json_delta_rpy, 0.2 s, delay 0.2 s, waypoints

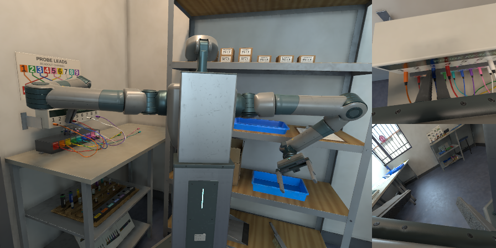R -118 -427 820, -89 31 -33, 45 66 -60, 128. L 333 752 982, 20 46 -87, 92 -40 0, 10. Base. Camera -889 128 1235, 98 -7 -20, -6 -100 4

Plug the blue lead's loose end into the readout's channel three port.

{"right": {"position": {"x": -0.4, "y": -0.8, "z": -0.6}, "rotation": {"roll": 0.1, "pitch": 0.0, "yaw": 0.0}}, "left": {"position": {"x": -0.3, "y": -1.0, "z": 0.4}, "rotation": {"roll": 0.4, "pitch": 0.5, "yaw": -0.6}, "grip": 0.21}, "base": {"forward": 0.0, "left": -0.7, "turn_left": 0.0}}
